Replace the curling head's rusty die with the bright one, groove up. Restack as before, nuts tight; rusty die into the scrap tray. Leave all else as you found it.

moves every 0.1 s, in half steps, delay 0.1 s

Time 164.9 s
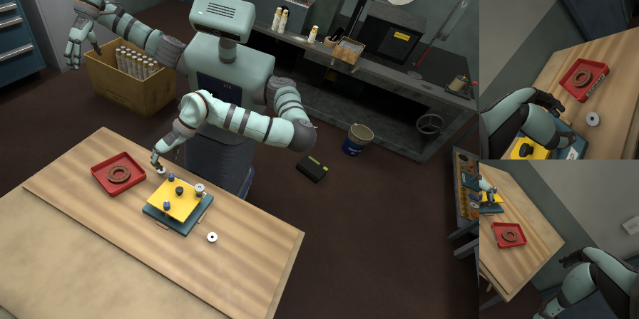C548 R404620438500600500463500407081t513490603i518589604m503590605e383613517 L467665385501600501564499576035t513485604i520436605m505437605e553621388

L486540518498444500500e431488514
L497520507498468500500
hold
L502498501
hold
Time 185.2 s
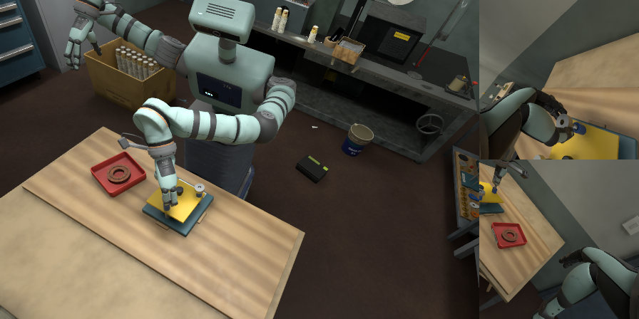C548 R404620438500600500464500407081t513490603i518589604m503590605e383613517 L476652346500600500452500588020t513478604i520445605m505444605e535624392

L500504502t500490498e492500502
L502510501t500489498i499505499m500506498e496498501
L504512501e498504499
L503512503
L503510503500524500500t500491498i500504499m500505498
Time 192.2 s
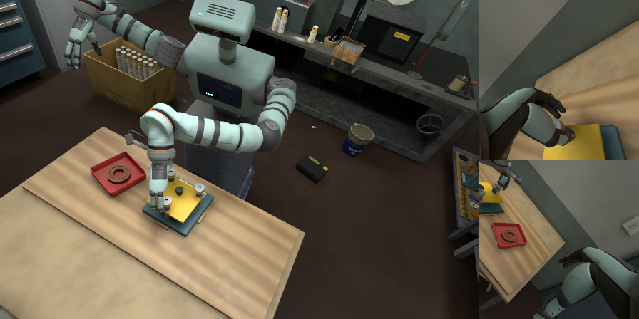C548 R403620438500600500463500407081t513490603i518589604m503590605e383613517 L469657345501600500484500599028t512481605i520440605m505440606e536630390

L573496495499498502500
L583496521
L547498532
L478498528i500499500e472504505
L432496508
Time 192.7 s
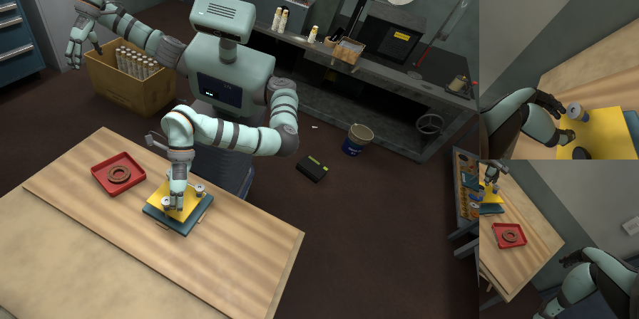C548 R405620438500600500464500407081t513490603i518589604m503590605e383613517 L479657349499600499483500599028t512481605i520440605m505440605e547630387

L422498482i500501500
L457500482
L522498499
L553498508
L536498506
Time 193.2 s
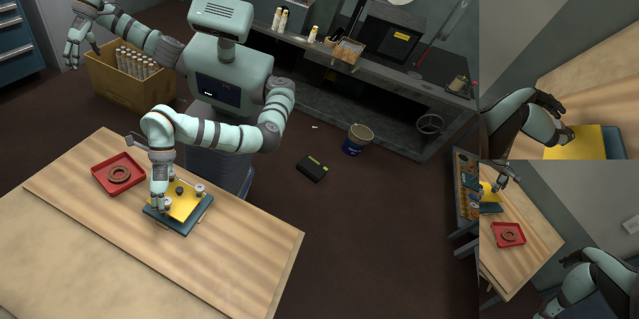C548 R403620438500600500463500407081t513490603i518589604m503590605e383613517 L473657346500600500483500599028t512481605i520441605m505440605e539631389

hold
hold
hold
hold
hold
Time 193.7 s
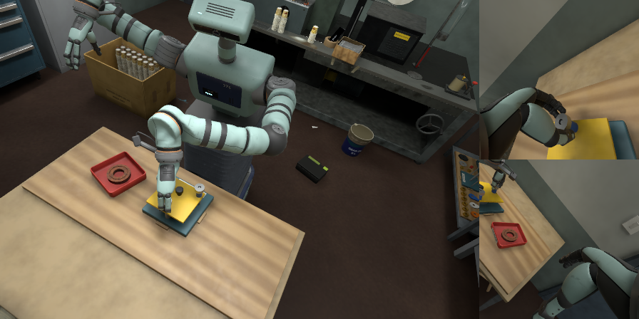C548 R404620438500600500463500407081t513490603i518589604m503590605e383613517 L475658347500600500483500599027t512481605i520441605m505440605e543631388

L507494503
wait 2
L502498501
hold
Lt500497500i500503500m500503500
L502496501500506500500i500501500m500501500
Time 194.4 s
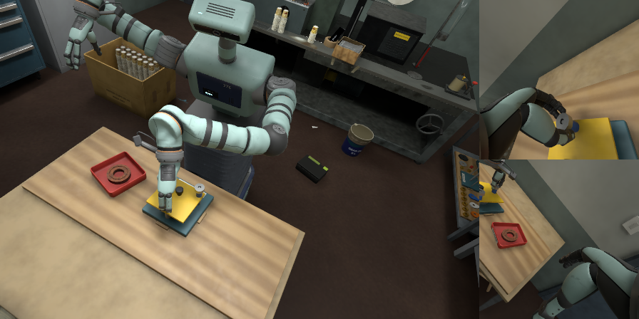C548 R404620438500600500463500407081t513490603i518589604m503590605e383613517 L475657347500600500483500599027t512481605i520441605m505440605e543631388

L502496501500520500500t501491498i500504499m500504499
L502498501500552500500t500499500i500501500m500501500
L502498501502580500500t501493498i500503499m500504499
L504498501500592500500t501486496i499506498m500507497
L504498501500596500500t500481494i499508498m500509497
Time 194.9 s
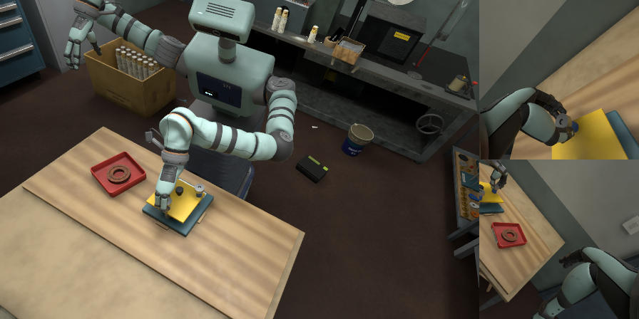C548 R404620438500600500464500407081t513490603i518589604m503590605e383613517 L475657347501600501528499596021t514477604i520444605m505443605e552639385

L504496501500596500500
L504496499500596502500
L502496500500596502500i499507498
L502496500500596502500m500508497
L502496500500596502500t498483494
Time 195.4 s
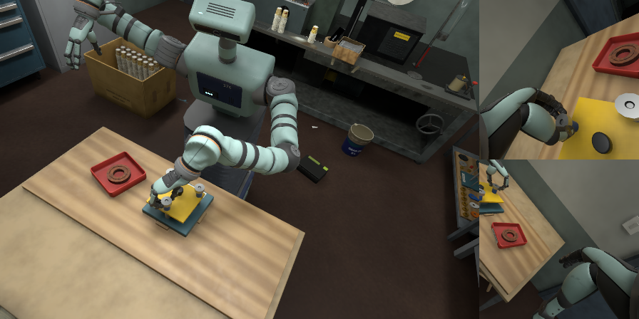C548 R404620438500600500464500407081t513490603i518589604m503590605e383613517 L476657347501600500593499537019t515476604i520445605m505444605e554646385

L502496500500594500500
L500496500500582500500
L500496500500568500500t495483494
L500496500500560500500
L501496504500542500500t491483494
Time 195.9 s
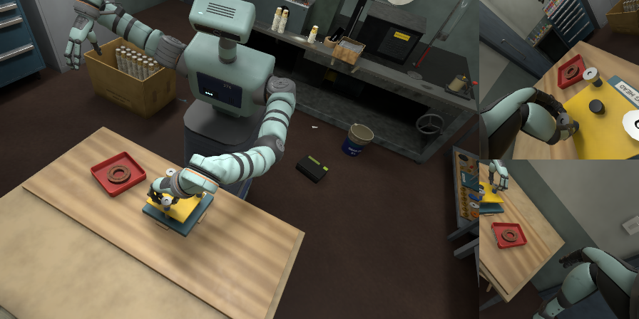C548 R404620438500600500464500407081t513490603i518589604m503590605e383613517 L476657346500600500593500463019t520476604i520444605m505445605e536636389

hold
Lt488483495i499509498m500506498
hold
Lt489485495i500507498m500505498
Lt496494498i500503499m500502499
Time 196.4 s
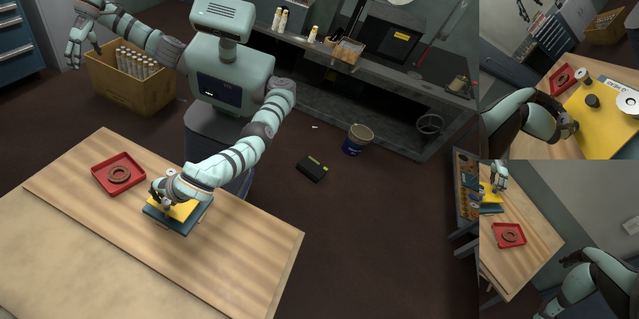C548 R404620438500600500464500407081t513490603i518589604m503590605e383613517 L476657346500600500588500452019t519477605i520443605m505445605e532632391

Lt505500500i500500499m500500499
Lt506501500i499499500m500499500
Lt505501499i499498500m500498500
Lt503501499i500497500m500497500
Lt501503499i500495500m500494500
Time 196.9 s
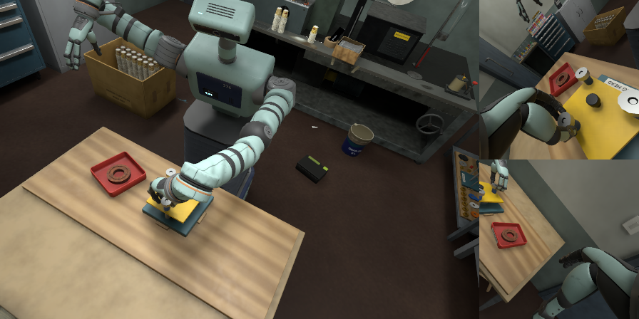C548 R404620438500600500464500407081t513490603i518589604m503590605e383613517 L475657346500600500587500451024t519480604i519442605m505444605e532632391

Lt497510500i500490500m500489500
Lt495513500i500489500m500488500
Lt495510500i500493500
Lt496504500m500495500
hold
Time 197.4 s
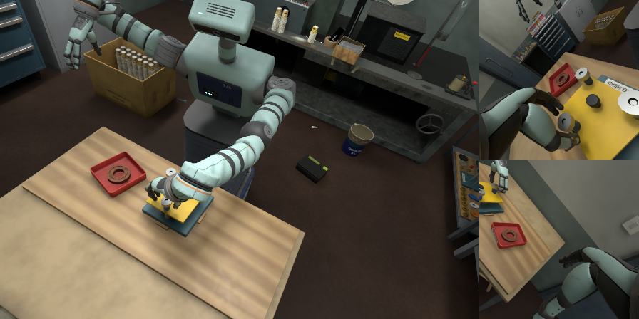C548 R404620438500600500463500407081t513490603i518589604m503590605e383613517 L475657346500600500587500451049t515492604i520430605m505431605e532632391

L505496505
L506474507500496500500t499500500
L506448509500492500500
L512430516500478500500
L521422526498462500500
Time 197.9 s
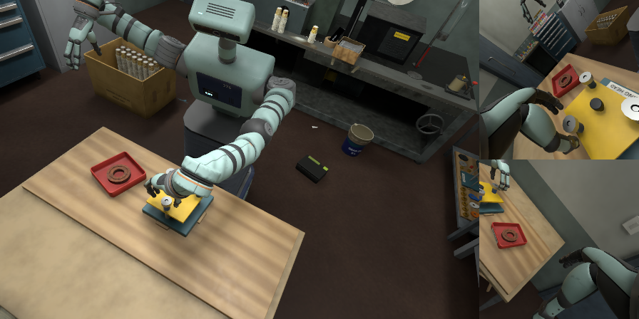C548 R404620438500600500464500407081t513490603i518589604m503590605e383613517 L475650346500600500590500456049t513492604i520430605m505429605e535629390

L532424538499454502500
L541430550500450502500
L545440561502448501500
L550452570502444501500
L552466574502440500500
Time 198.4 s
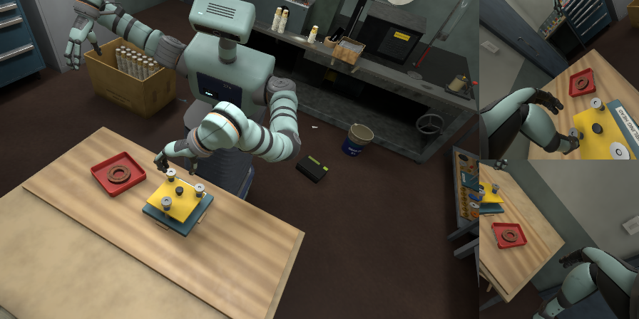C548 R404620438500600500464500407081t513490603i518589604m503590605e383613517 L483633357500600499600500495050t513492604i520430605m505429605e555632386

L554480571502436500500
L542492556502440501500
L524500533502452501500
L511502514502470501500
L505500503502488500500
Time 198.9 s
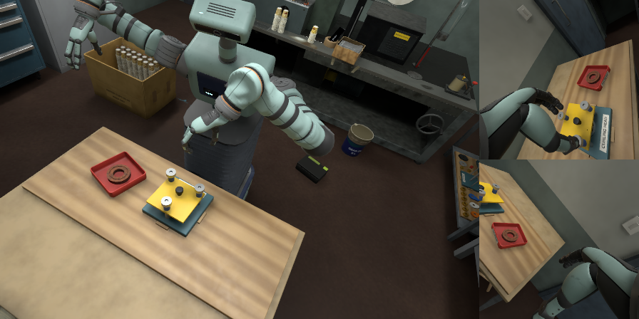C548 R404620438500600500464500407081t513490603i518589604m503590605e383613517 L494629372500600499588500548050t513492604i520430605m505429605e576626388

hold
hold
hold
hold
hold
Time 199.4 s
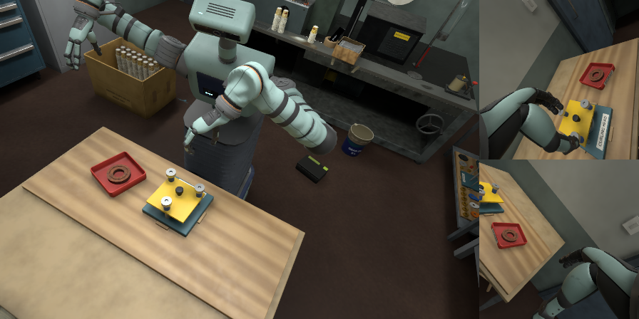C548 R404620438500600500464500407081t513490603i518589604m503590605e383613517 L495629372500600500585500552050t513492604i520430605m505429605e577625389

L499498502
hold
hold
hold
hold
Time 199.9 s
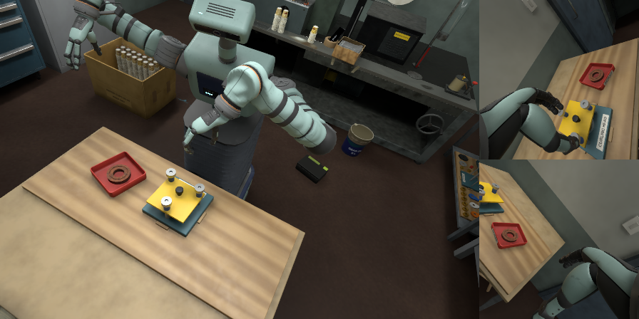C548 R404620438500600500464500407081t513490603i518589604m503590605e383613517 L494629373500600500585500552050t513492604i520430605m505429605e576625388

hold
hold
hold
hold
hold
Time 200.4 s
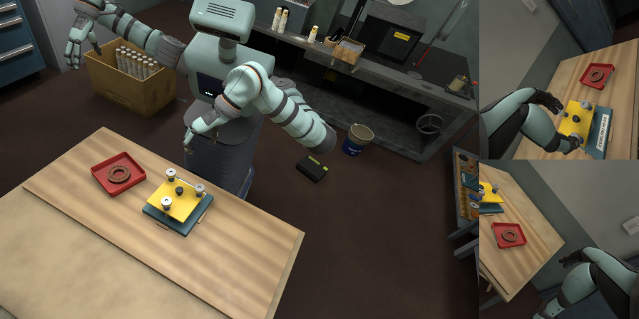C548 R404620438500600500464500407081t513490603i518589604m503590605e383613517 L494629373500600500585500552050t513492604i520430605m505429605e576625388

done
